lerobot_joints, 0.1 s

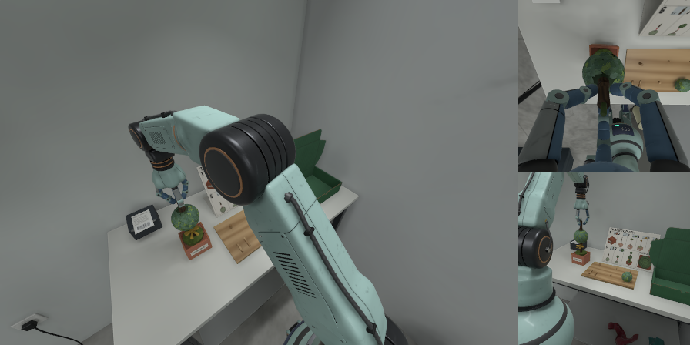R joints -16 28 72 -2 73 134, 543 153 297, 0 0 -100, -46 -89 0, 22, tips 0 -19 146, 17 9 146, -16 9 146. Torso joints 283. Base. Camera 43 161 747, 64 -45 -62, -57 -82 0
{"j1.pos": -15.9, "j2.pos": 27.8, "j3.pos": 72.2, "j4.pos": -2.1, "j5.pos": 73.1, "j6.pos": 134.0, "grip.pos": 15, "thumb_x.pos": 0.0, "thumb_y.pos": -18.6, "thumb_z.pos": 146.4, "index_x.pos": 17.2, "index_y.pos": 9.1, "index_z.pos": 146.4, "middle_x.pos": -16.1, "middle_y.pos": 9.2, "middle_z.pos": 146.3, "t1.pos": 283.2, "forward.pos": 0.0, "left.pos": 0.0, "turn_left.pos": 0.0}

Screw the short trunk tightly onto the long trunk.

{"j1.pos": -16.0, "j2.pos": 27.8, "j3.pos": 72.2, "j4.pos": -2.2, "j5.pos": 73.1, "j6.pos": 106.6, "grip.pos": 16, "thumb_x.pos": 0.0, "thumb_y.pos": -20.1, "thumb_z.pos": 146.4, "index_x.pos": 17.7, "index_y.pos": 9.2, "index_z.pos": 146.4, "middle_x.pos": -16.4, "middle_y.pos": 9.6, "middle_z.pos": 146.3, "t1.pos": 283.2, "forward.pos": -0.1, "left.pos": -0.1, "turn_left.pos": 0.0}
